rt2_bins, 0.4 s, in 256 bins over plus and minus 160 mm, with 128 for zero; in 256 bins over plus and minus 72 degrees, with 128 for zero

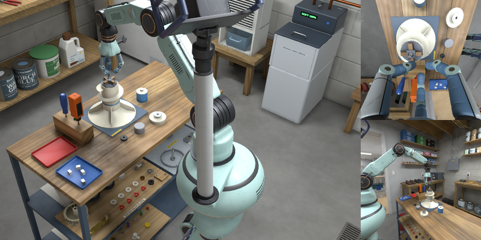R 541 -235 1054, 0 0 -100, -70 71 0, 23, tips 0 -20 145, 17 10 145, -17 10 145. Base. Camera -331 1098 2045, 29 -72 -63, -92 -40 3

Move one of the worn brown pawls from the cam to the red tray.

0 150 136 105 128 128 130 229 128 128 128 128 128 128 128 128 128 128 128 128
